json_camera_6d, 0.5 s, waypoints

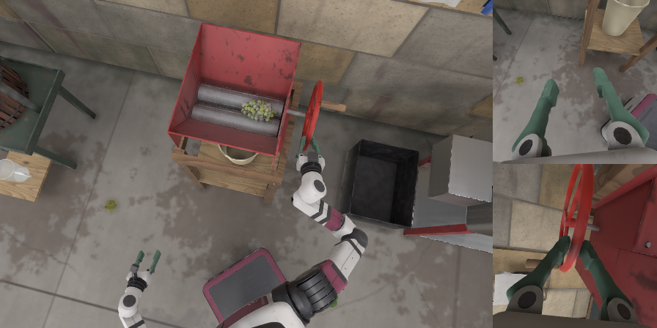R 221 -80 1137, 5 -78 62, -100 -9 -4, 17. L -396 372 1298, 12 -63 77, 96 -11 -24, 60. Camera 1916, -1 -24 -97
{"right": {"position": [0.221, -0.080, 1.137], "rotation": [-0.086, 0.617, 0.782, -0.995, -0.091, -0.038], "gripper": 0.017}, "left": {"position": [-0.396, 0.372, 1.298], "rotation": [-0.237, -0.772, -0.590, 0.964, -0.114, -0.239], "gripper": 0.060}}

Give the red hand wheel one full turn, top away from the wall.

{"right": {"position": [0.219, -0.057, 1.201], "rotation": [0.018, 0.423, 0.906, -0.997, -0.056, 0.046], "gripper": 0.008}, "left": {"position": [-0.397, 0.372, 1.299], "rotation": [-0.238, -0.772, -0.589, 0.964, -0.115, -0.239], "gripper": 0.060}}
